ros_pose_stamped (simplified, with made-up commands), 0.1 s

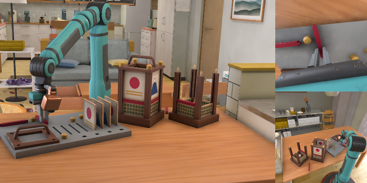R 414 -390 44, 0 0 -100, -24 97 0, 12. Camera 1846 -696 519, -86 45 -24, 46 89 3
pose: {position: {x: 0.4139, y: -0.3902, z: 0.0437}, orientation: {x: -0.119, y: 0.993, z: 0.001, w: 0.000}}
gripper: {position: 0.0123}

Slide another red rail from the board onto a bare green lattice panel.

pose: {position: {x: 0.4139, y: -0.3900, z: 0.0494}, orientation: {x: -0.119, y: 0.993, z: 0.000, w: 0.001}}
gripper: {position: 0.0001}
